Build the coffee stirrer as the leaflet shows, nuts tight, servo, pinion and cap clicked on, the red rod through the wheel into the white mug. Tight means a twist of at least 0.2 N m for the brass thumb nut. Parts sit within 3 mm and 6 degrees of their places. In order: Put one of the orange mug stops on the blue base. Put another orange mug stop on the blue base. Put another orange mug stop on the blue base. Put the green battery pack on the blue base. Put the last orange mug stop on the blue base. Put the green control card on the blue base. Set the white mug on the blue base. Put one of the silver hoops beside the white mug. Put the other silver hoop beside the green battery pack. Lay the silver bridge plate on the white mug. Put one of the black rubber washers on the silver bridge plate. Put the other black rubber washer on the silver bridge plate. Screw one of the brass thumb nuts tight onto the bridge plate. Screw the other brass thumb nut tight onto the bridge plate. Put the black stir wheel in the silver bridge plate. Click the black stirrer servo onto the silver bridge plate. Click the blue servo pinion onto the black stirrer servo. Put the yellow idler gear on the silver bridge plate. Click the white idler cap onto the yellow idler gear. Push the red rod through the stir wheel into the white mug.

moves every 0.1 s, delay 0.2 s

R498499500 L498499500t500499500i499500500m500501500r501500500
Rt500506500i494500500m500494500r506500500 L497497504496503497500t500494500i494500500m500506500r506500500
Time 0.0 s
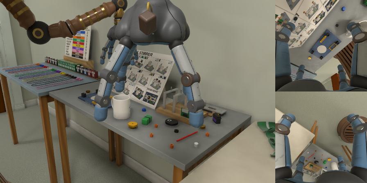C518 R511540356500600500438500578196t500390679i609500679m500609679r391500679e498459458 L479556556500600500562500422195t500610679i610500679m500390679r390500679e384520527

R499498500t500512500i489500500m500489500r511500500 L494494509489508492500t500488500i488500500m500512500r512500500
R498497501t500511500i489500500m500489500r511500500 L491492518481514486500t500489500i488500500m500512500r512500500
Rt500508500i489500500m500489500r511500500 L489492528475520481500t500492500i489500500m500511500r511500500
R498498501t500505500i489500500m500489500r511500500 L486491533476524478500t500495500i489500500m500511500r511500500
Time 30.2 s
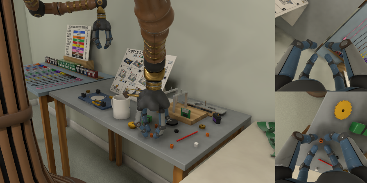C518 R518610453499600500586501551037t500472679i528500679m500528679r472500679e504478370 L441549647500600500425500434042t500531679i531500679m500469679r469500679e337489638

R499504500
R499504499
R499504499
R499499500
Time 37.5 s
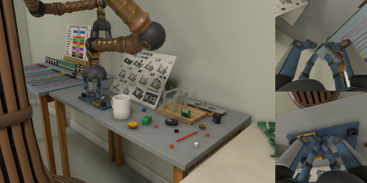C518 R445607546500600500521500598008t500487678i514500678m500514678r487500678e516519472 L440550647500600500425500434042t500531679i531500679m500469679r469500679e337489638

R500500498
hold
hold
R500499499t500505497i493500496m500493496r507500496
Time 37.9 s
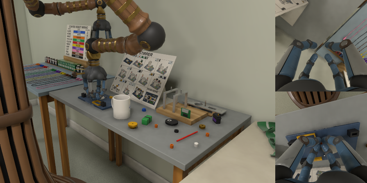C518 R445608546500600500521500598008t500487678i514500678m500514678r487500678e516519472 L440550647500600500425500434042t500531679i531500679m500469679r469500679e337489638

Rt500499500i499500500m500499500r501500500
Ri501500500m500501500r499500500
Rt500498500i502500500m500501500r499500500
R500499498t500498500i502500499m500502499r498500499
R500497498t500497500i503500499m500502499r497500499
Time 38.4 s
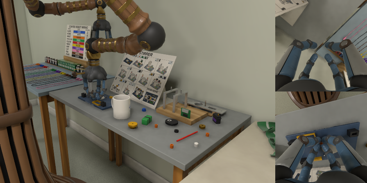C518 R445607546500600500521500598010t500486678i515500679m500515679r485500679e516519472 L440550647500600500425500434042t500531679i531500679m500469679r469500679e337489638

R500487498t500490500i508500500m500509500r491500500
R500474498t500485501i511500501m500511501r489500501
R503461496t500490501r491500501
R507455492500501500500e514486497
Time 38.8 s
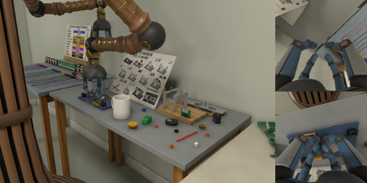C518 R444605546500600500521500598018t500481678i519500678m500519678r481500678e516519472 L440550647500600500425500434042t500531679i531500679m500469679r469500679e337489638

R516462479500504500500e518484482
R525474467500507500500t500501500i501500500r499500500e520484464
R531486460500508500500r499500500e518483453
R533493457499508500500
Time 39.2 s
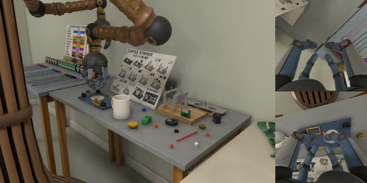C518 R448588541500600501524500597037t500471679i527500679m500528679r473500679e522513468 L440550647500600500425500434042t500531679i531500679m500469679r469500679e337489638

R533497456499508500500
R533499457499508500500
R533500458499508500500
R532499458499508500500
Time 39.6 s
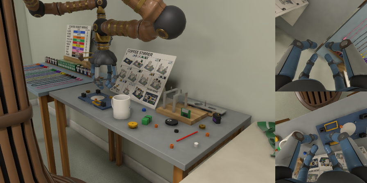C518 R463584524500600501535499594036t500472679i528500679m500528679r472500679e530505444 L440549647500600500425500434042t500531679i531500679m500469679r469500679e337489638

R533499457499509500500e500470446
R533499457499509500500
R533499458500508499500
R532499458500508499500
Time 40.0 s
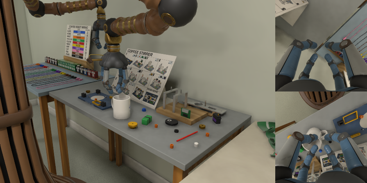C518 R478583505500600501547500588036t500472679i528500679m500528679r472500679e531493417 L440550647500600500425500434042t500531679i531500679m500469679r469500679e337489638

R532499458499508500500
R532499458499508500500
R532499458500508500500
R532499458500508500500e481467463
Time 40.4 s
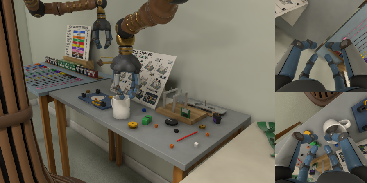C518 R493583487500600500558500582036t500472679i528500679m500528679r472500679e526479394 L441549647500600500425500434042t500531679i531500679m500469679r469500679e337489638

R532499458500509500500e482468470
R532499459500509500500
R532499459500508499500
R532498458500508499500
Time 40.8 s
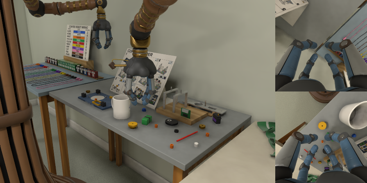C518 R508583468500600500568500573036t500472679i528500679m500528679r472500679e517464376 L441549647500600500425500434042t500531679i531500679m500469679r469500679e337489638

R532499458500508500500
R532501458500508500500
R531506459500508499500e488487490
R528513463499507499500
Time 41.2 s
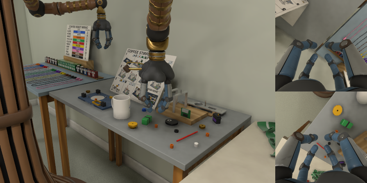C518 R523583450500600500577500564036t500472679i528500679m500528679r472500679e507453365 L441549647500600500425500434042t500531679i531500679m500469679r469500679e337489638

R520527474499505500500
R511539485500503500500
R504537494
R499527498
